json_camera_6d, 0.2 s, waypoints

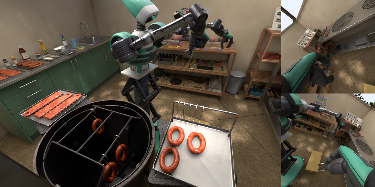R 270 -224 750, -8 74 67, 68 -46 58, 0, tips 14 41 124, 19 49 125, 6 45 63, -10 43 56, -22 41 51. L 693 -381 1150, 19 73 66, -97 26 -1, 31, tips 15 -24 125, 24 -70 125, 7 -70 126, -10 -40 66, -22 -39 60. Base. Camera 1566, -6 -83 -56
{"right": {"position": [0.270, -0.224, 0.750], "rotation": [-0.734, -0.496, 0.464, 0.675, -0.457, 0.579], "gripper": 0.000, "thumb": [0.014, 0.041, 0.124], "index": [0.019, 0.049, 0.125], "middle": [0.006, 0.045, 0.063], "ring": [-0.010, 0.043, 0.056], "little": [-0.022, 0.041, 0.051]}, "left": {"position": [0.693, -0.381, 1.150], "rotation": [0.182, 0.637, -0.749, -0.965, 0.260, -0.014], "gripper": 0.031, "thumb": [0.015, -0.024, 0.125], "index": [0.024, -0.070, 0.125], "middle": [0.007, -0.070, 0.126], "ring": [-0.010, -0.040, 0.066], "little": [-0.022, -0.039, 0.060]}, "base": [0.000, 0.000, 0.000]}

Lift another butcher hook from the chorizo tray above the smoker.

{"right": {"position": [0.276, -0.249, 0.783], "rotation": [-0.835, -0.417, 0.359, 0.541, -0.509, 0.669], "gripper": 0.000, "thumb": [0.016, 0.053, 0.120], "index": [0.019, 0.038, 0.120], "middle": [0.006, 0.045, 0.064], "ring": [-0.010, 0.043, 0.056], "little": [-0.021, 0.041, 0.051]}, "left": {"position": [0.693, -0.381, 1.150], "rotation": [0.182, 0.637, -0.749, -0.965, 0.260, -0.013], "gripper": 0.031, "thumb": [0.015, -0.024, 0.125], "index": [0.024, -0.070, 0.125], "middle": [0.007, -0.070, 0.126], "ring": [-0.010, -0.040, 0.066], "little": [-0.021, -0.039, 0.060]}, "base": [0.000, 0.000, 0.000]}
